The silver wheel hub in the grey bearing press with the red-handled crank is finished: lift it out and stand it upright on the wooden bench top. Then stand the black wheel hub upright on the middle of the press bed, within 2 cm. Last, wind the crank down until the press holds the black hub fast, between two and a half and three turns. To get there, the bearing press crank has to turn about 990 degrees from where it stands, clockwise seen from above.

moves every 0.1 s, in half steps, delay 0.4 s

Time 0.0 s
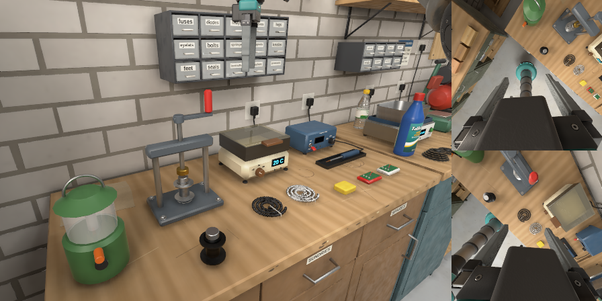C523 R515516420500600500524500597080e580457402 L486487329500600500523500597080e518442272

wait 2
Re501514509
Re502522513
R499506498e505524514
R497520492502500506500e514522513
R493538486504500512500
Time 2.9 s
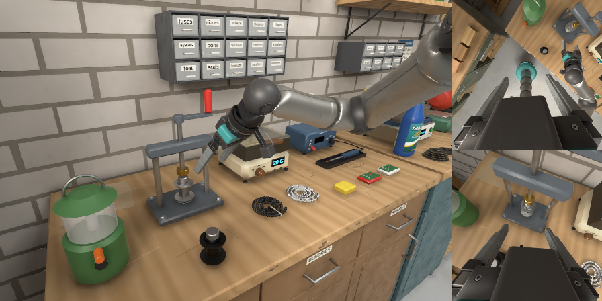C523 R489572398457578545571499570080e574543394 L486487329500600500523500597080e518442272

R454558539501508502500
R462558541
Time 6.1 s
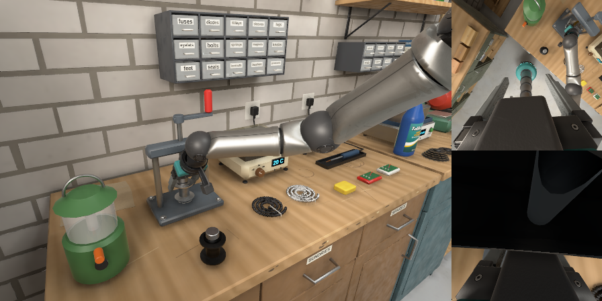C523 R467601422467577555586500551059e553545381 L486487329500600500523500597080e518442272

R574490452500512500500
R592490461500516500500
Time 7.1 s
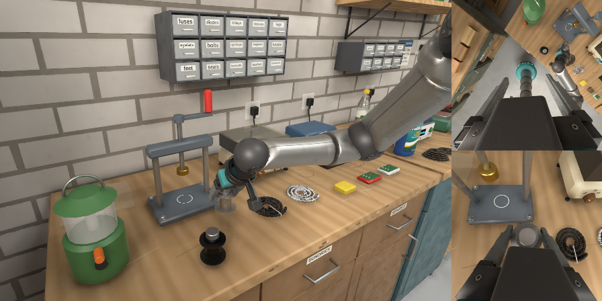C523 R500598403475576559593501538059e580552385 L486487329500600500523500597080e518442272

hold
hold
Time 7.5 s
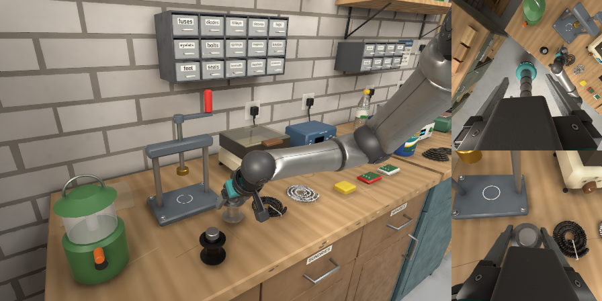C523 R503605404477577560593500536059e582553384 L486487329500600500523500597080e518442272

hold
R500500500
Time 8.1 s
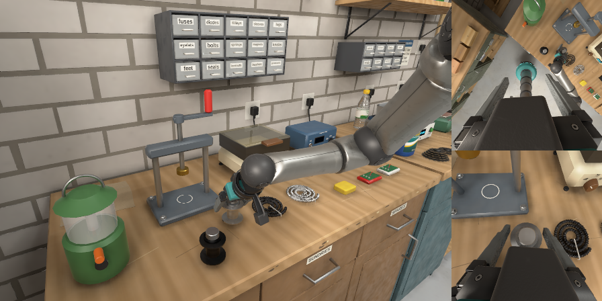C523 R503606403477577560593500536076e582553384 L486487329500600500523500597080e518442272

hold
R503488491
R508476480
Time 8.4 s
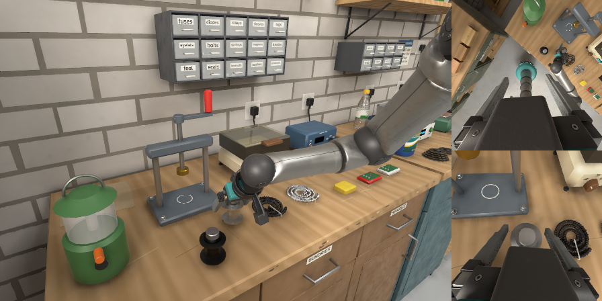C523 R503606404477577560593500535080e582553384 L486487329500600500523500597080e518442272

R513458467
R515446455
R512438443500498500500
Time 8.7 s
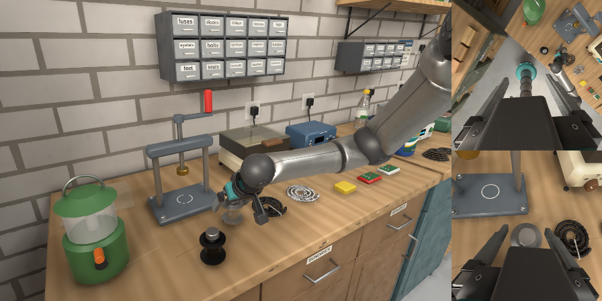C523 R503606403477577560594500535080e582553384 L486487329500600500523500597080e518442272

R506436431502496499500e479506490
R492446421502492499500
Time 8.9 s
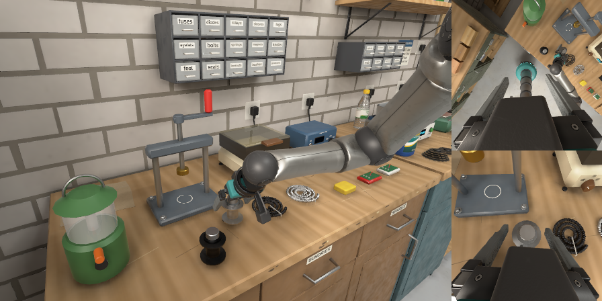C523 R504603401477577560593500536080e583553384 L486487329500600500523500597080e518442272

R479460413500488500500
R471484408500486500500
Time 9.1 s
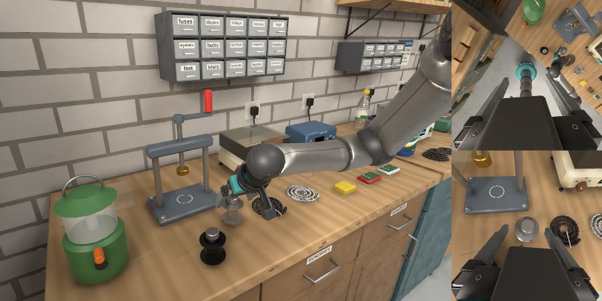C523 R506595394476577560593501536080e583554383 L486487329500600500523500597080e518442272

R468504408500486500500
R470520418500488500500
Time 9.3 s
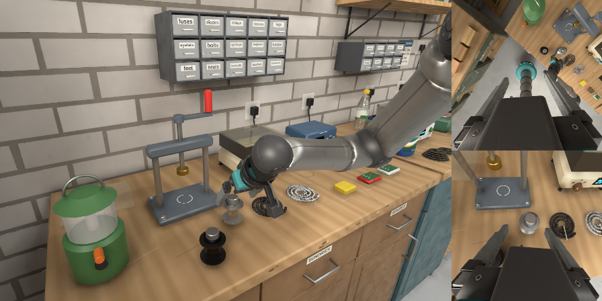C523 R506589387475576560593500538080e581554382 L486487329500600500523500597080e518442272

R474526431500490500500e472512463
R481524448500492500500
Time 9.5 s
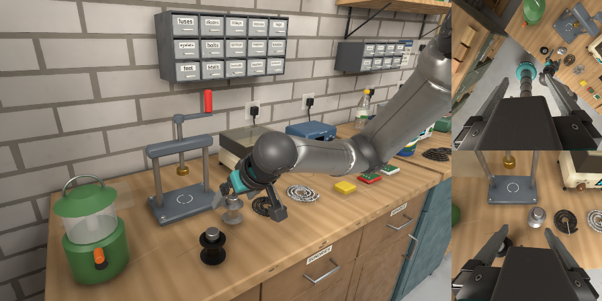C523 R503586378472577558591501542080e577556379 L486487329500600500523500597080e518442272

R489516466500494500500
R496508483
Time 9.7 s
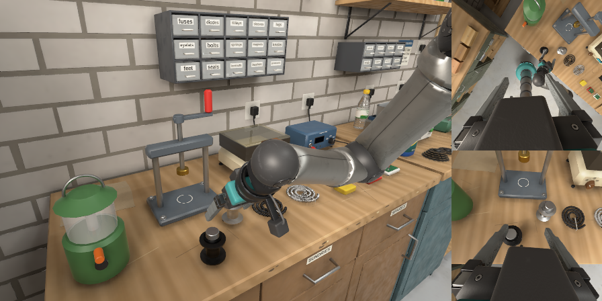C523 R500587368470577557588500547080e572559373 L486487329500600500523500597080e518442272

hold
hold
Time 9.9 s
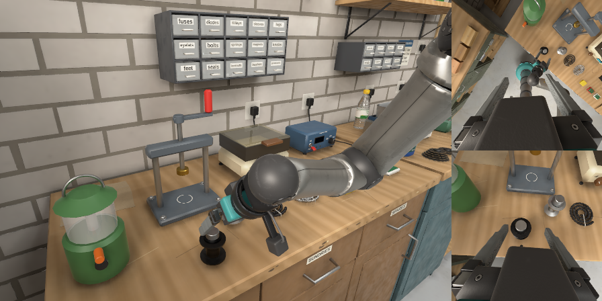C523 R497590361468576556587500550080e569560369 L486487329500600500523500597080e518442272

hold
R496510508
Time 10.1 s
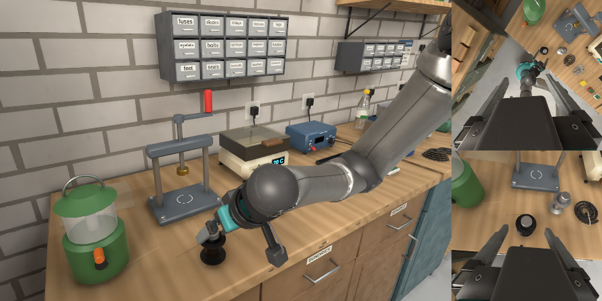C523 R497592358467576556586500551080e568561367 L486487329500600500523500597080e518442272

R491522516
R487534524
R482540527
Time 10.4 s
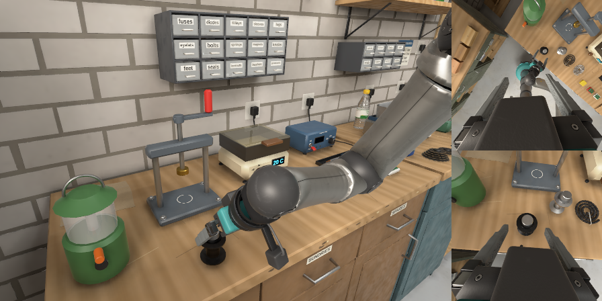C523 R496592358467576555586500551080e568561366 L486487329500600500523500597080e518442272

R480544531
R482542530
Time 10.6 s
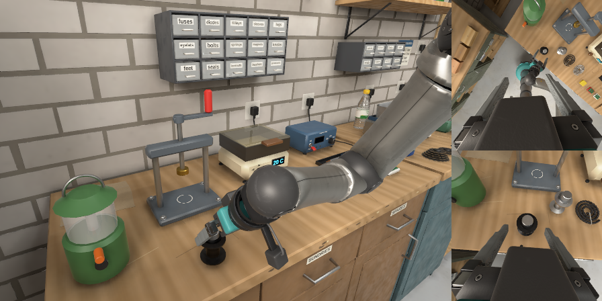C523 R496592359467576555586500551080e568561366 L486487329500600500523500597080e518442272

R485534525
R490524517
